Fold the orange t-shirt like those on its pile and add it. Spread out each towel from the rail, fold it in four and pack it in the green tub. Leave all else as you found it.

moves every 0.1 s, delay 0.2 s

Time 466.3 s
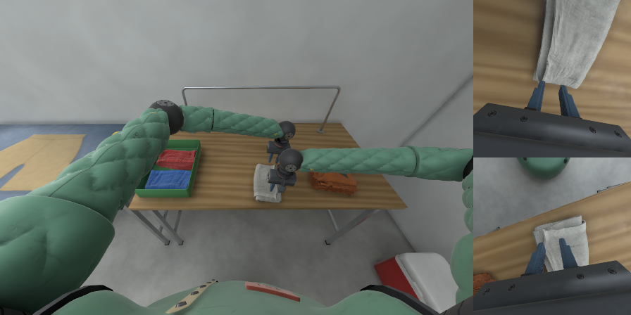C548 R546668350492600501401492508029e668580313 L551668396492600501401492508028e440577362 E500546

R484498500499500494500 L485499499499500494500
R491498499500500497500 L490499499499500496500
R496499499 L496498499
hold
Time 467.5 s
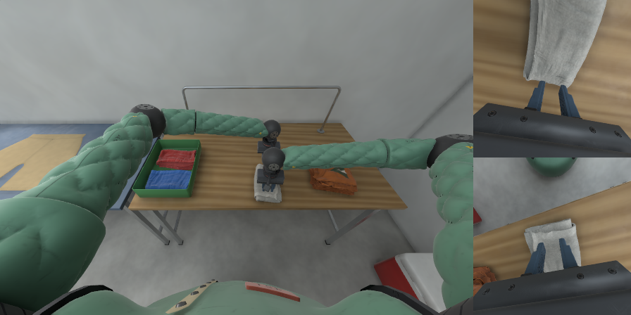C548 R539668350504600500400504508029e656582326 L543668397504600500400504508028e424580360 E500546

R495499500500500499514 L496499499500501499514
R491499502500501498500 L493499499
R488500504499502498500 L490500498500502498500
R486502504499502497500 L488501497500502497500
R487503503500502497500 L489503497500502497500
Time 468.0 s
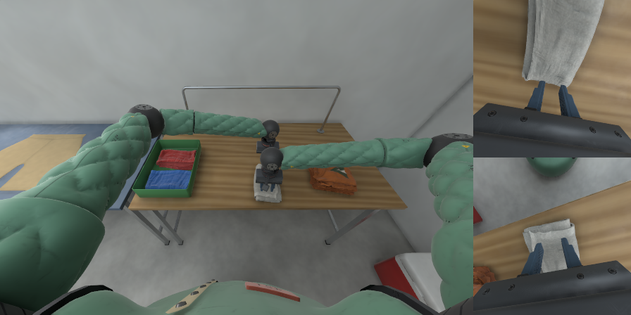C548 R538668351505600500401505509043e654583328 L542668397505600500400505509032e422580360 E500546

R488504503500503497500 L491504497500503498500
R490505502 L492505497500503498500
R491506502500501499500 L493506498
R493507502500501499500 L494507498
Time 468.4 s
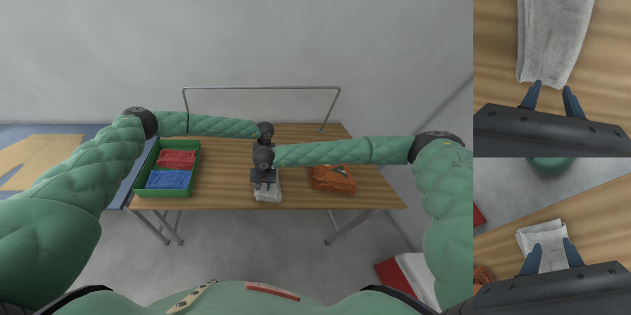C548 R533670353510600499401510512043e648584333 L538670396508600499401508513042e417581358 E500546

R494508501 L495507498
R495507500 L496506499
R497504500 L497504499500500499500
R498501499
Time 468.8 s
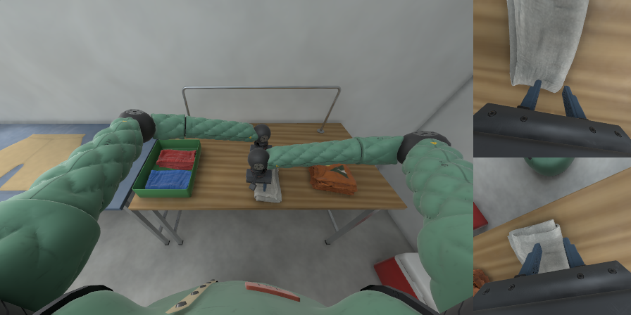C548 R530673354511599498402511514043e644587335 L535673395510600499401510514042e414583357 E500546

L499499499
hold
R500499499
hold
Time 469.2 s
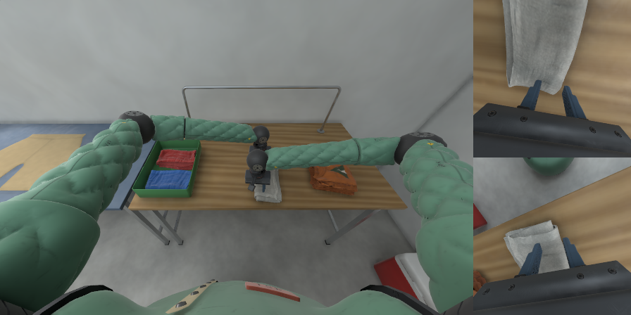C548 R529675354511599498402511514043e643588336 L535675395510599499402510514042e414584357 E500546

R499499499
R499500499 L499500499
R499503499 L499503499
R499506499 L499506499
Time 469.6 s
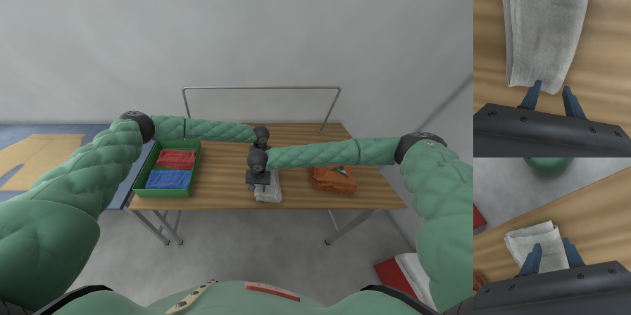C548 R529675354511599498402511514043e643588336 L535675395510599499402511514042e414584357 E500546

R499508499 L499508499
R499508500 L499508499
R499507500 L499508499
R499506500 L499506500
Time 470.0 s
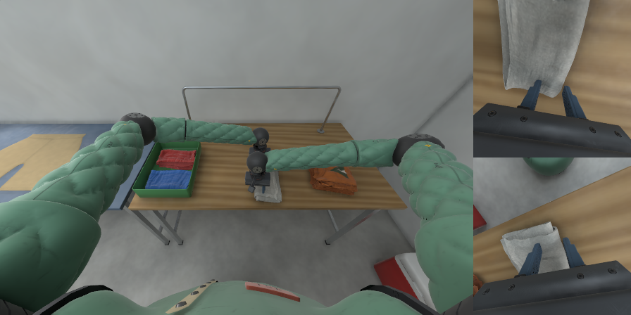C548 R529679354511599498402511514043e643589336 L535678395511599499402511514042e414586357 E500546

R499504499 L499504500
R499502499 L499501499
hold
L499499499
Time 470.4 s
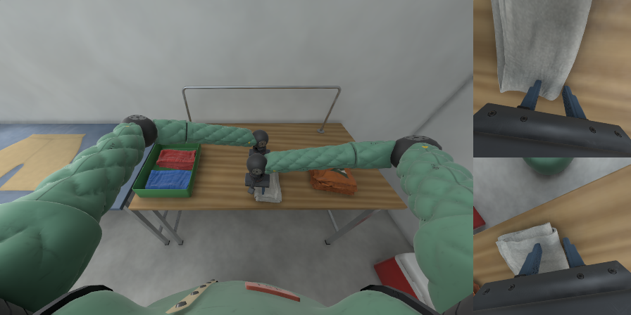C548 R529681354511599498402511514043e642591335 L535681396510599499402511514042e415588356 E500546

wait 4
L500498499
hold
hold
L500499499499500500500
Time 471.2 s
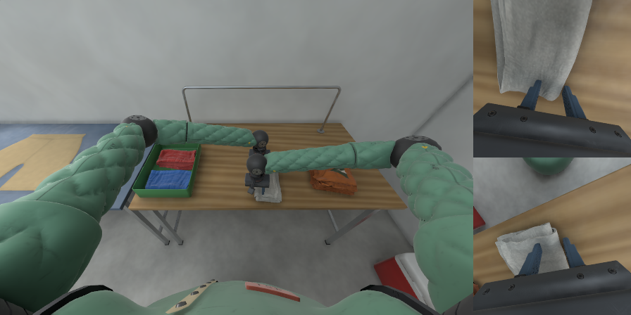C548 R529682354511599498402511514043e642591335 L535681396511599499402511514042e415588356 E500546

hold
R499499499 L499499498
R499500499 L499500498
R499502499 L499501499
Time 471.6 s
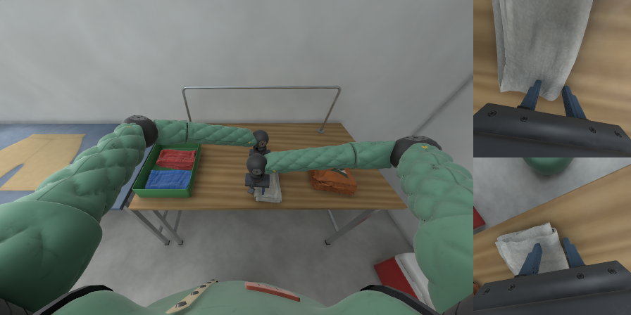C548 R529682354511599498402511514043e642591335 L535682396510599498402511514042e415588356 E500546

R499503499 L500502499
R499503499 L500503499
R500502499 L499503499
R500502499 L499502499
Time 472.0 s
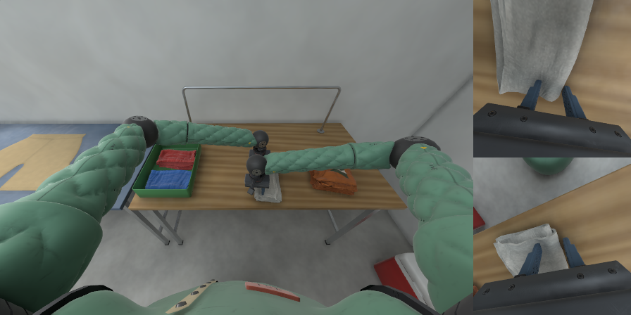C548 R529683354511599498402511514043e642592336 L535683396511599498402511514042e416589356 E500546

hold
hold
L499502499
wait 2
R499501499500501501497 L499501499500500501497
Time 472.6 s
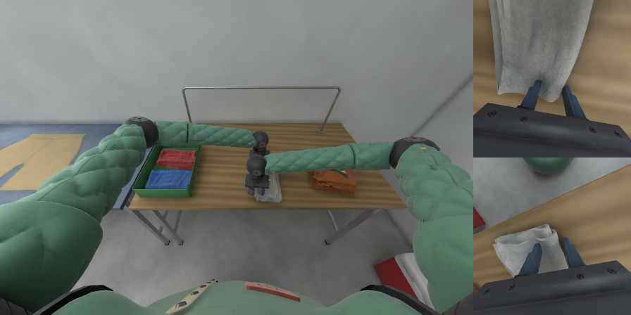C548 R529683355511599498402511514043e642592336 L535683396511599498402511514042e416589356 E500546

R500501499 L500502499
L501502498
R501501498501500500497 L500502498501500500497
R501501498 L500502498
R501501499500499500497 L500502499500500501497
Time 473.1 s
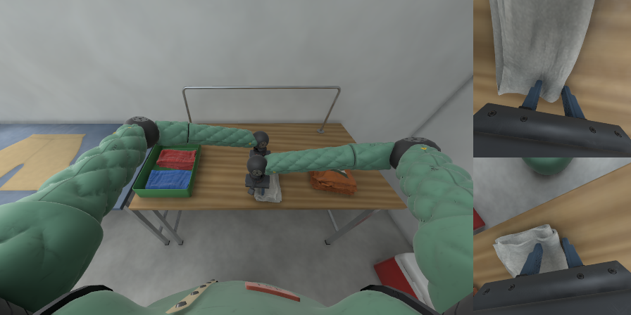C548 R529683355510599498402511514039e642592335 L536683396510599498402511514039e416589357 E500546

R501501499 L501502498
R501501499500500501497 L501503498500500501497
R501502499 L501502499
R501502499500500500497 L500502499500500500497
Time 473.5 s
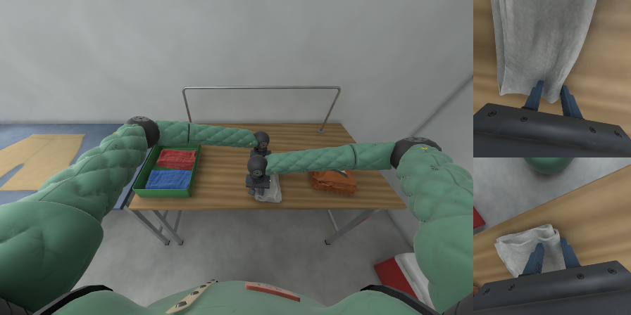C548 R530683355511599499402511514034e642592335 L536683396510599498402511514034e417589357 E500546

R502502499 L501503498
R501502498500500500497 L500502499500500500497
R502501498 L500502499
R501502498500500501497 L500503499500500501497
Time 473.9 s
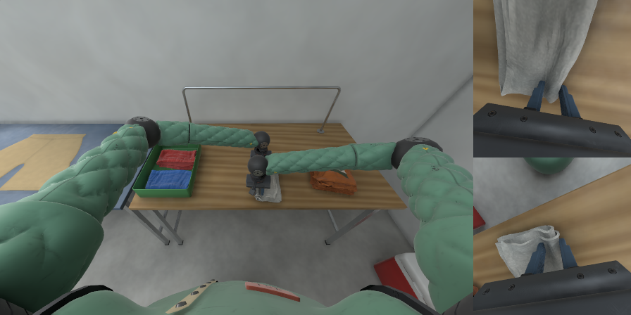C548 R531684355511599498402511514028e643592335 L537683396511599498402511514029e418590357 E500546

R501502498 L500502499
R501502499500501500497 L499502499500500500497
hold
R499502499500500500497 L499503499500500500497
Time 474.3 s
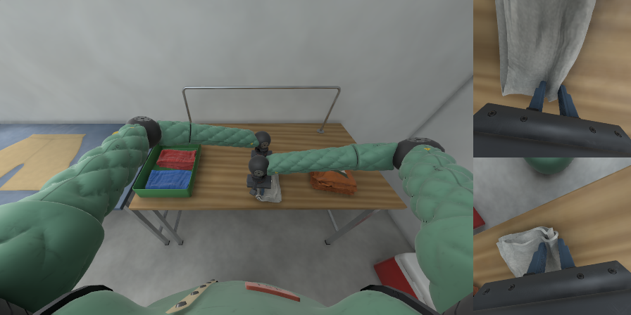C548 R531683355510599499401511514023e644592334 L538683396510599498402510514025e418589357 E500546

hold
hold
R500502499500500501493 L498502499500500501493
L499502499
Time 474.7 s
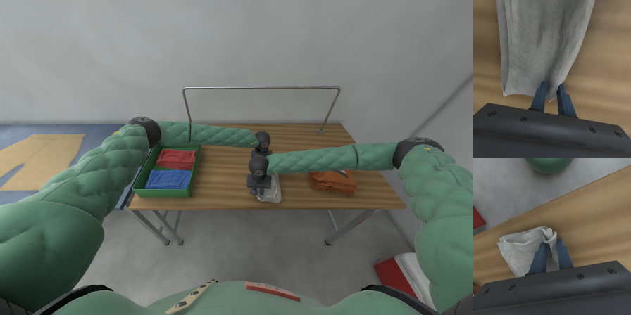C548 R531683355511599499402511514019e643592335 L538683396511599498402511514021e418590357 E500546

R501502498500500500495 L500503499500500500493
L500502499
R501502499500501500496 L499502499500500501495
R501501499
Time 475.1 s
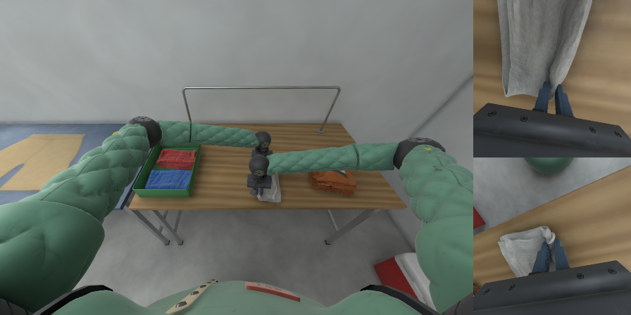C548 R532683355511599499402511514011e644592335 L538683396511599498402511514013e418590357 E500546

L499502499
hold
R500502498500500500497 L499501499501500500496
R500502498500500500497
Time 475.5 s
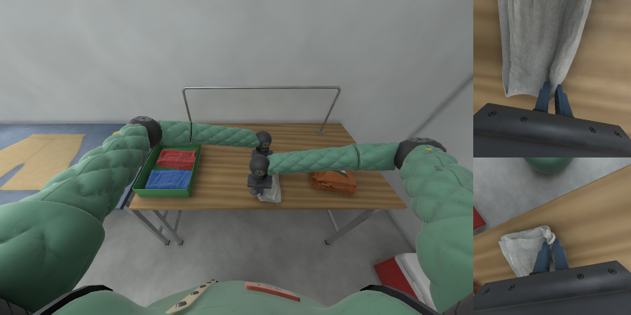C548 R532683355511599499402511514010e644592334 L539683396510599498402510514012e419589357 E500546

R500501498500500500497
R500501498500500500497
R500502499500500500497
R500501499
R501498498500500500497 L499499499
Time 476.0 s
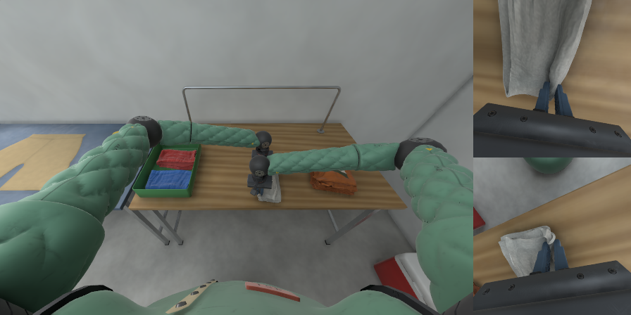C548 R532683354510599499402510514010e644592334 L539683395510599498402510514012e419589357 E500546

R502495498 L500495499
R503489498500500501497 L502490499
R504484498 L503484499500500501500
R504481498 L504480498
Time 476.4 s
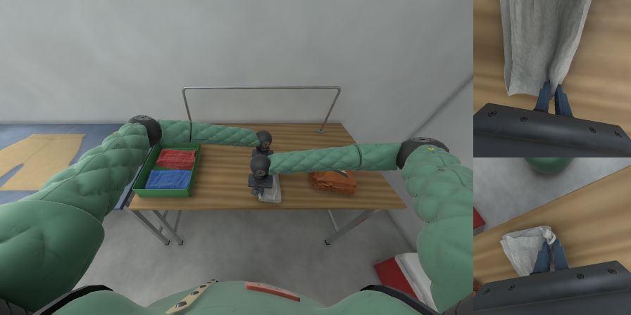C548 R533681354510599499402510514009e645591333 L539681395510600498402510515011e419589357 E500546

R504479498500500501497 L504479498500500501500
R504477498 L504478498500500501500
R505475497500500502500 L506475498501500502500
R505474498500500502500 L506473498501500502500
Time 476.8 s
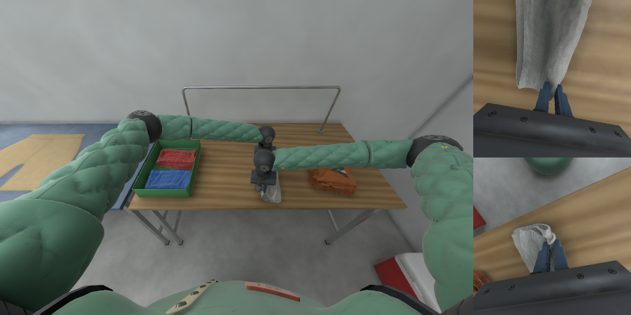C548 R535673354508600499401508514009e649587331 L541674395508600498401508514011e420585358 E500546

R506473498500500502500 L506472498500500503500
R504471498500499502500 L504471499500499503500
R502470499500499502500 L501470499501499502500
R497469499500498502500e504485500 L495469500501498502500
